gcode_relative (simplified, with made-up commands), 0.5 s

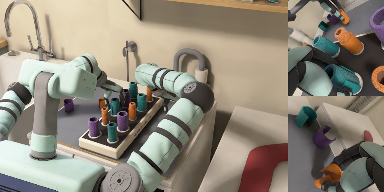R 621 -210 916, 0 0 -100, 36 -93 0, 24, tips 13 21 104, 18 58 105, 3 56 105. L 566 7 941, 0 1 -100, -65 76 1, 33, tips 13 -16 104, 18 -62 105, 3 -60 105. Base. Camera -369 -474 1591, 81 31 -50, 36 -93 -1

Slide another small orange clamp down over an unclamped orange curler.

T1 G91 G1 X27.8 Y41.7 Z76.3 A0.1 B0.2 C17.8 S10.4
T1 M100 (thumb) -0.9 -16.2 5.3
T1 M100 (index) 0.7 9.6 3.4
T1 M100 (middle) -0.4 4.8 2.0
T2 G91 G1 X0.1 Y0.2 Z13.8 A0.0 B0.1 C1.0 S41.7
T2 M100 (thumb) -0.6 8.8 0.6
T2 M100 (index) 0.1 -8.0 0.5
T2 M100 (middle) -0.3 -8.0 0.1
